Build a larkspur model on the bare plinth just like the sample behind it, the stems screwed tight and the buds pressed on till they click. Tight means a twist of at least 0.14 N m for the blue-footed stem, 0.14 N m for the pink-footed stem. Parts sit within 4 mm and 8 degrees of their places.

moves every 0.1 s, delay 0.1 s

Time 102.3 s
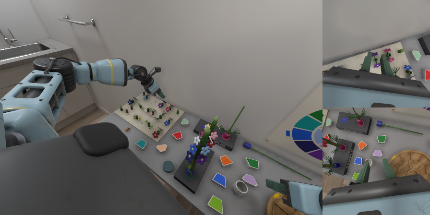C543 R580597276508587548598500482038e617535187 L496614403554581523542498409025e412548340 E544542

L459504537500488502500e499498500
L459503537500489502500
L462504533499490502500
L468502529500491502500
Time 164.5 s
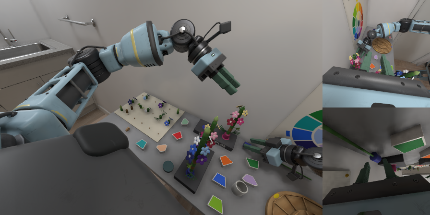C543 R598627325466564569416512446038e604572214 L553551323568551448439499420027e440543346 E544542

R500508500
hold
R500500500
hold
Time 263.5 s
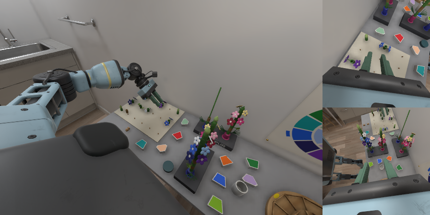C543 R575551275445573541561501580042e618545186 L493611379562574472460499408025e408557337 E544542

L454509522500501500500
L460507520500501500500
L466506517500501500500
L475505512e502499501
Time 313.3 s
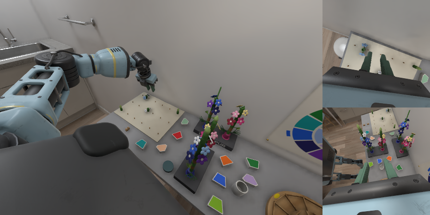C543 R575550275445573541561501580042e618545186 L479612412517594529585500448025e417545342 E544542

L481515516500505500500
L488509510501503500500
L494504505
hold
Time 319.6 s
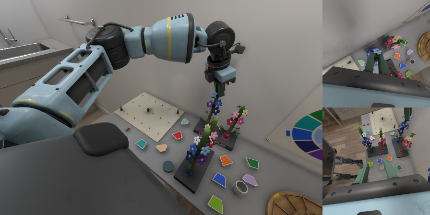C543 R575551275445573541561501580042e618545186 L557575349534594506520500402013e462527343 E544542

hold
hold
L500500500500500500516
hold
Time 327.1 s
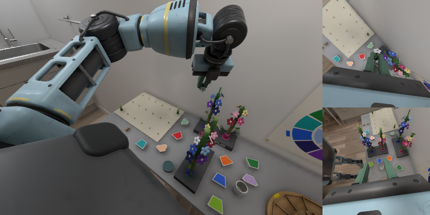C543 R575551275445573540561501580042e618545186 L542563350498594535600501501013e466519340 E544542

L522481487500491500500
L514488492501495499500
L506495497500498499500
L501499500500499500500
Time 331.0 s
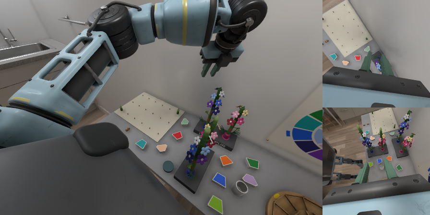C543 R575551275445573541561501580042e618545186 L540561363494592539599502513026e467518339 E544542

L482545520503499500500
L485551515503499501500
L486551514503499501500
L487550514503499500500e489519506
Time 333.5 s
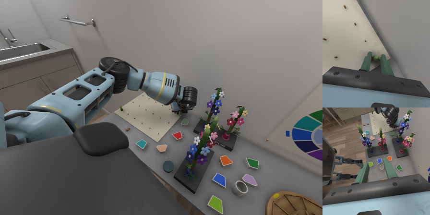C543 R575551275445573540561501580042e618545186 L523629380490587548599502517026e458550345 E544542

L500500500500500500474
hold
hold
hold
hold
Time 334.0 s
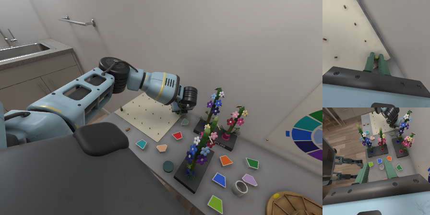C543 R575551275445573540561501580042e618545186 L523629380490587548599502517013e458550345 E544542

hold
L500490500
L500478500
L501468498
L503463495500501500500e495480501
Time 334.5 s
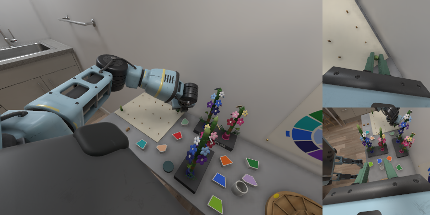C543 R575551275445573540561501580042e618545186 L523621380491587548599501517013e456546346 E544542

L507458489500503500500e497476500
L511454484500504500500
L513452481500505500500
L513453479500506501500
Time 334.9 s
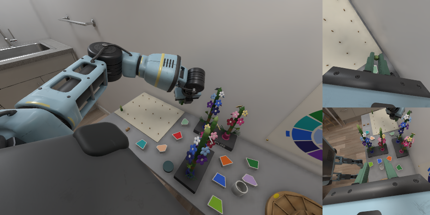C542 R575551275445573540561501580042e618545186 L527601374494587549599501511013e455536345 E544542

L514452479500506501500
L514452479500505500500
L514453480500505500500e508476494
L514453480500505500500e508475493
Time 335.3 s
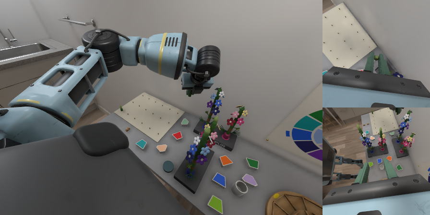C543 R575551275445573540561501580042e618545186 L533580365498587550600501503013e458527343 E544542

L514452479500505500500e510477492
L514454479500505500500e510477491
L515463477500505500500
L515473476500505500500
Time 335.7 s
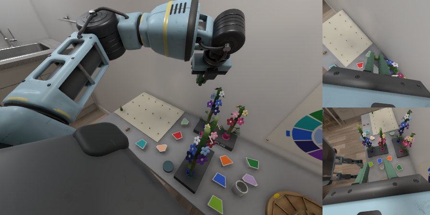C543 R575551275445573540561501580042e618545186 L540561356502587550600501495013e462517340 E544542

L513487479500504500500
L510496485
L506500492
hold
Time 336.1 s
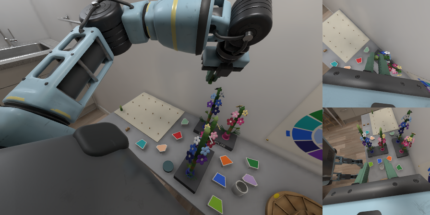C543 R575551275445573540561501580042e618545186 L544557349504587550600501491013e467515338 E544542

hold
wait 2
L508501501
L517503503
L524504504
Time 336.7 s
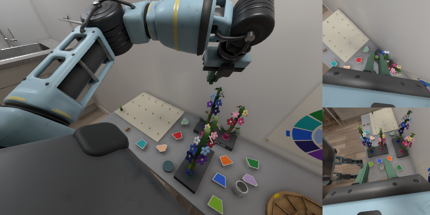C543 R575551275445573540561501580042e618545186 L547558349504587550600501491013e470515337 E544542

L525505504
L519506503500501500500
L511507502
L504508501500500500500
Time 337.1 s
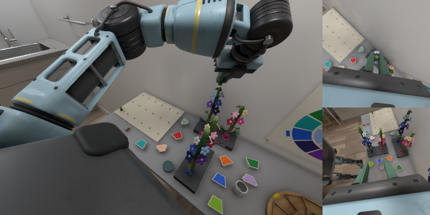C543 R575551275445573540561501580042e618545186 L555560351503587549600501491013e477517335 E544542

L501509500
L500509500
L500509500
hold
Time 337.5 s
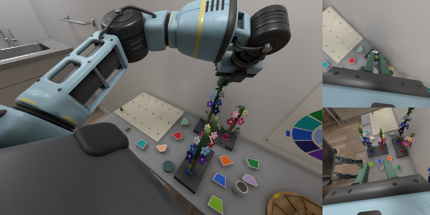C543 R575551275445573540561501580042e618545186 L556564351503587549600501491013e478519335 E544542

hold
hold
L500505501
L500508501
hold
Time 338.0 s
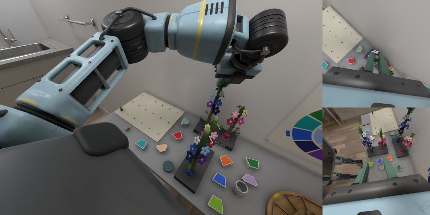C542 R575551275445573541561501580042e618545186 L556564351504587550600501491013e478519335 E544542

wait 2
L500505501
L500502501
L500500501
L500498500
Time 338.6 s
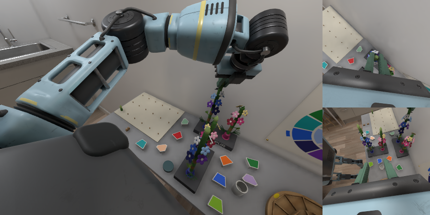C542 R575551275445573540561501580042e618545186 L556564351503587549600501491013e478519335 E544542

hold
L500498500
hold
hold
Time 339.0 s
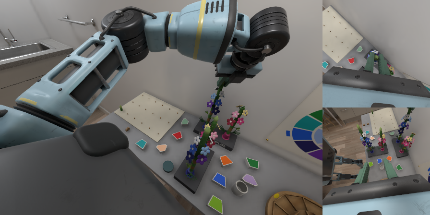C543 R575551275445573541561501580042e618545186 L556563351503587549600501491013e478518335 E544542

L500496500
L500493500
L500497500
L500504500
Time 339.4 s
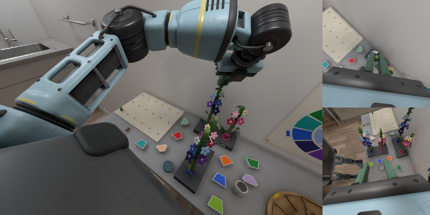C543 R575551275445573541561501580042e618545186 L556562351503587549600501491013e478518335 E544542

L500508500
L500507500
L500504500
hold
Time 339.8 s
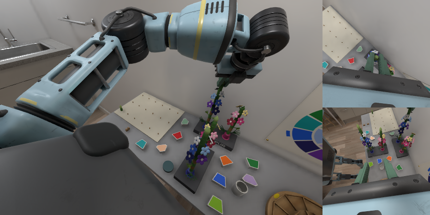C543 R575551275445573540561501580042e618545186 L556564351503587549600501491013e478519335 E544542

hold
L500504500
L500506500
L499508501
L500509501
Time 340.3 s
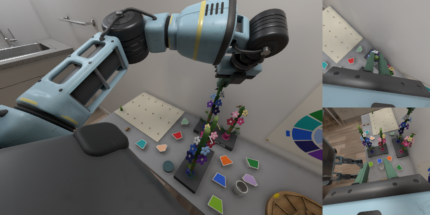C542 R575551275445573541561501580042e618545186 L556564351504586550600501491013e478519336 E544542

L500510501
L500509501
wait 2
L500506501
L500503501e500497499
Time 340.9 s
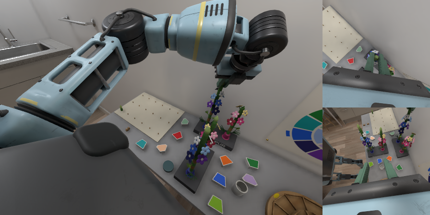C542 R575551275445573541561501580042e618545186 L556564351504586550600501491013e478519336 E544542

L500500501
L500498501
L500497501
hold
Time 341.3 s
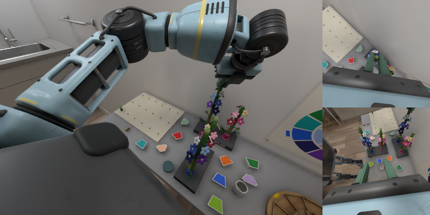C543 R575551275445573540561501580042e618545186 L556565351503587549600502491013e478518335 E544542

hold
hold
L499497500501500500510
L499497500501500500509
L499498499500500500500
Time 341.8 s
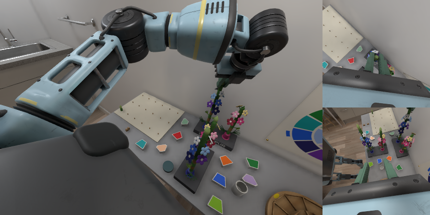C543 R575551275445573540561501580042e618545186 L556564351503587549600501491023e477518335 E544542

hold
hold
hold
hold
hold
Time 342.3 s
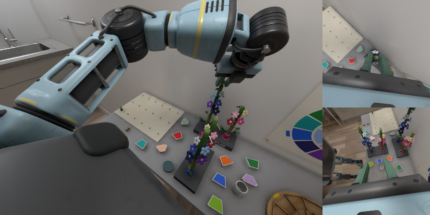C543 R575551275445573540561501580042e618545186 L556564351503587549600501491022e478518335 E544542

hold
L500501500
hold
L500501500
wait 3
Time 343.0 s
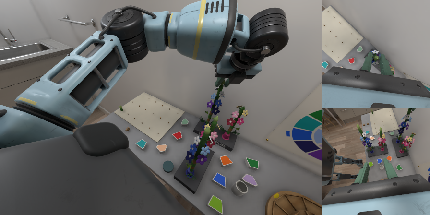C543 R575551275445573540561501580042e618545186 L556564351503587549600501491022e478518335 E544542

L500492496
L498484491500500500503
L494478489
L486477491500501500500
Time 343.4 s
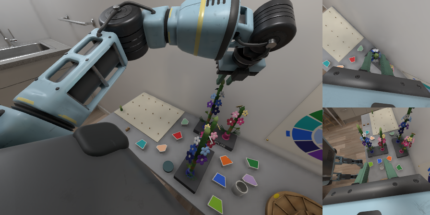C543 R575551275445573540561501580042e618545186 L555558348503587549600501491025e477515334 E544542

L471484502500502500500
L456496513500502500500
L450504519500502500500
L450509518500503500500
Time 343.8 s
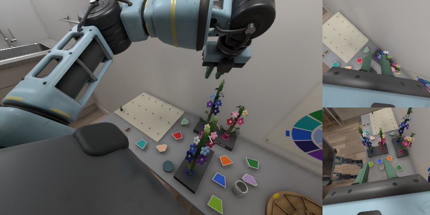C543 R575551275445573541561501580042e618545186 L539555351505587550599501488025e460515339 E544542

L452516517499503501500e448511510
L454521517499503501500
L456525516500503500500
L457528515500502500500
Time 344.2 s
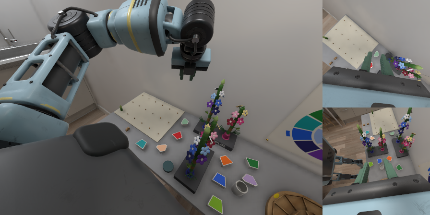C543 R575551275445573541561501580042e618545186 L518563359508587549599501483025e438522343 E544542

L457529516500502500500
L458528516500503500500
L458529515500503501500
L458529515500503501500
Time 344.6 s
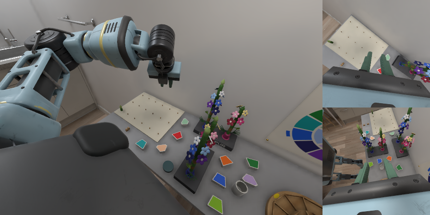C543 R575551275445573541561501580042e618545186 L500575365509587548598501479025e417532341 E544542

L457529515500502500500
L457528515500502500500
L458528515500503500500
L458529516500503500500
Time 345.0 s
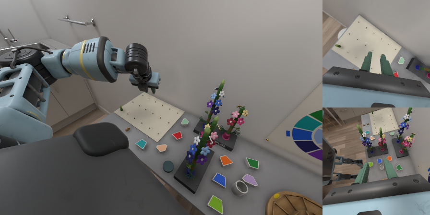C543 R575551275445573541561501580042e618545186 L481588372511587548597501475025e399541332 E544542

L457528515500503500500
L457528515500503500500
L457528516500503500500
L458528516500502500500e476512474
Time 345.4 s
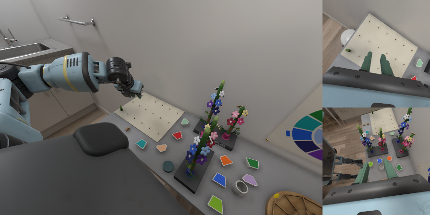C543 R575551275445573541561501580042e618545186 L465599377513587547596501471025e388546324 E544542

L458529515500502500500e479512475
L459527515500503500500e482508477
L462525514500503500500e486505481
L467522511500502500500
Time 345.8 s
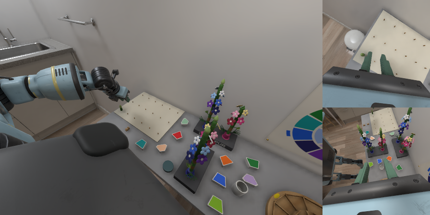C543 R575550275445573541561501580042e618545186 L446610384515587546594501467025e378550313 E544542

L476516508
L485510505
L493505503
L497501501500500500500
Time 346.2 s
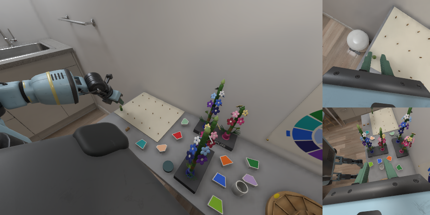C543 R575551275445573540561501580042e618545186 L437617387516587546594501466025e375551309 E544542

hold
hold
L501509500
L502517500
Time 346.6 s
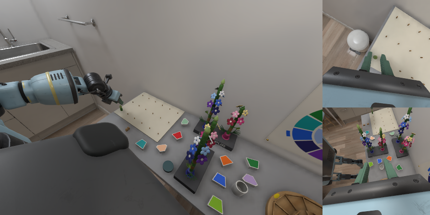C543 R575551275445573541561501580042e618545186 L437617387516587546594501466025e375551308 E544542

L501520500
L500518500
L500516499
L500513500
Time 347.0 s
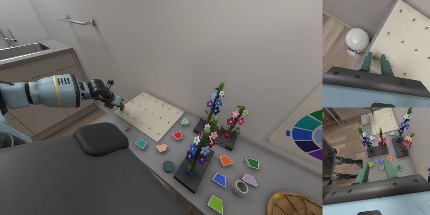C543 R575551275445573540561501580042e618545186 L437626387516587546594501466025e377550311 E544542

L500508500
hold
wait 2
L500500500500501500475
hold
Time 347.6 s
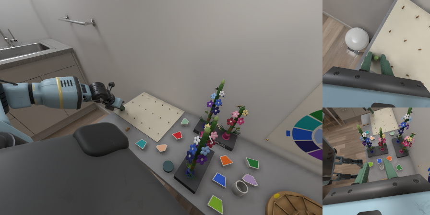C543 R575551275445573540561501580042e618545186 L437628387516587546594501466025e377550312 E544542

hold
hold
hold
hold
L500489500
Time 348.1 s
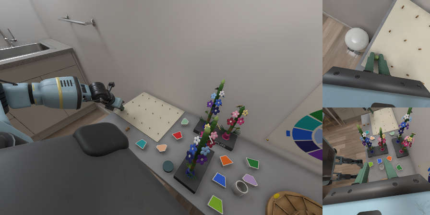C543 R575551275445573540561501580042e618545186 L437628387516587546594501465013e377550312 E544542

L501478499e495504492
L504470497
L509466494500501500500
L519465487500503500500
